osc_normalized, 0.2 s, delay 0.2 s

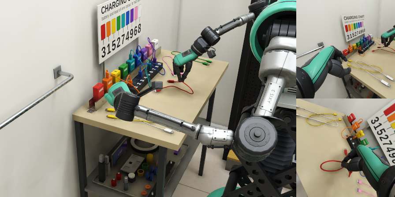R 413 -115 70, 6 -10 -99, 85 52 0, 0, tips 16 40 125, 18 50 125, 7 45 63, -10 43 56, -22 42 51. L 456 300 162, 7 -62 -78, -78 45 -43, 14, tips 15 -27 125, 15 -68 126, 7 -43 74, -10 -41 66, -21 -39 60. Base. Camera 17 1188 744, 33 -80 -50, -91 -40 4

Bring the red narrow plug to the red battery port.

[-0.033, 0.039, -0.084, 0.000, 0.000, 0.000, 0.99, 0.000, 0.000, 0.000, 0.000, 0.000, 0.000, 0.000, 0.000, 0.000, 0.000, 0.000, 0.000, 0.000, 0.000, 0.000, 0.000, 0.000, 0.000, 0.000, 0.000, 0.000, 0.71, 0.000, 0.000, 0.000, 0.000, 0.000, 0.000, 0.000, 0.000, 0.000, 0.000, 0.000, 0.000, 0.000, 0.000, 0.000, 0.000, 0.000, 0.000]
